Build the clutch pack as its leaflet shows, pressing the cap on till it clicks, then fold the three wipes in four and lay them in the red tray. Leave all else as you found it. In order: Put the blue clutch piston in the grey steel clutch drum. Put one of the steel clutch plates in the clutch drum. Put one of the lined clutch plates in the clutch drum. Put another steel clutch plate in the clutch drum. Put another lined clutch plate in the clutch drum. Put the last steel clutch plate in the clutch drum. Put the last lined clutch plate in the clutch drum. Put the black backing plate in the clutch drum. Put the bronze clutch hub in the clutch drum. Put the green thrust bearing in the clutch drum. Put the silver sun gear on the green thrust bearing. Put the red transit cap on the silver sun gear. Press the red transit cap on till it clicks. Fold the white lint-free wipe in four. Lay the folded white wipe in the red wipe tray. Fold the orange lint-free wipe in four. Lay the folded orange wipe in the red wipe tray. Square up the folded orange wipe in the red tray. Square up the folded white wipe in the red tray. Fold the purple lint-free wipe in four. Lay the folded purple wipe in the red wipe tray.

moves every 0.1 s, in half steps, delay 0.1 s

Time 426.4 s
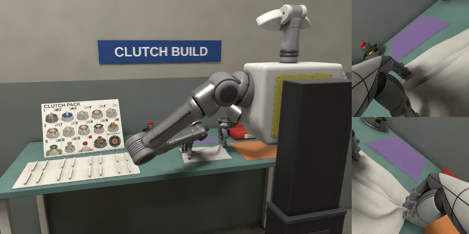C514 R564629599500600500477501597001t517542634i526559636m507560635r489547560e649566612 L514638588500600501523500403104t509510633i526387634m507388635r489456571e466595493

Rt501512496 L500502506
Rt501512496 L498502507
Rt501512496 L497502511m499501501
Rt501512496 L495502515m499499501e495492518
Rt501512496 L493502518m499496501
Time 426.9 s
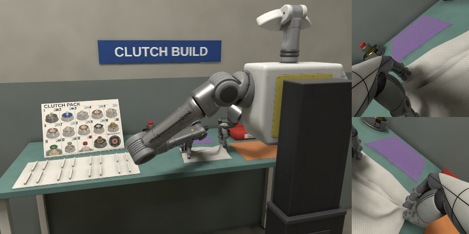C514 R564629598500600500477500597001t517542634i526559636m507560635r489547560e649566612 L514638591500600501523501403102t509510633i526387634m507397636r489456571e466595495

Rt501512496 L493502518m499491500
Rt501512496 L494504517m499488500
Rt501512496 L493504515m500486499
Rt501512496 L495504513m500484499
Rt501512496 L497504511m500484498
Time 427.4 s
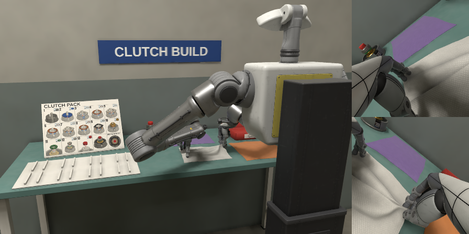C514 R564629598500600500477500597001t517542634i526559636m507560635r489547560e649566612 L512638595500600501523501403103t509510633i526387634m507394636r489456571e466594497

Rt501512496 L498502507m499486498
Rt501512496
Rt501512496
Rt501512496
Rt501512496 L500500500m500498500
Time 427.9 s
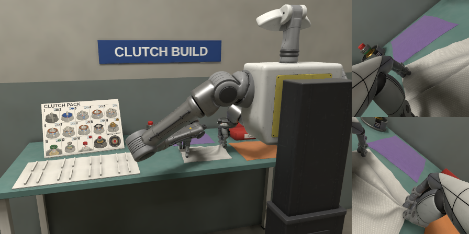C514 R564629598500600500477500597001t517542634i526559636m507560635r489547560e649566612 L512638596500600500523500403104t509510633i526387634m507382635r489456571e466594499

Rt501512496 Lm500499500
Rt501512496 Lt501493501i500507501m500508501
Rt501512496 L503498497t502490501i500510501m500512501
Rt501512496 L506492497t502488501i500512501m500515501
Rt501512496 L507488493t502489500i500511500m500514500
Rt501512496 L509486495t502490500i500511500m500511500
Rt501512496 L507488496t502490500i500511500m500509500
